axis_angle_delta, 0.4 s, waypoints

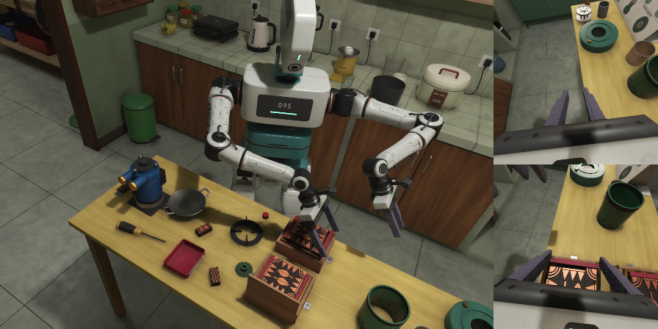R 503 199 102, 26 52 -82, 90 -44 0, 119. L 466 431 156, 25 52 -82, 90 -44 0, 36. Base. Camera 1266 -99 1056, -76 -1 -65, -8 99 7

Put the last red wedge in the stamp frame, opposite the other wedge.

right position: -0.3 -0.6 -0.7; rotation: -0.49 0.87 0.08 0.1; gripper: 10.9
left position: 0.0 0.0 0.0
base: 0.0 0.0 0.0
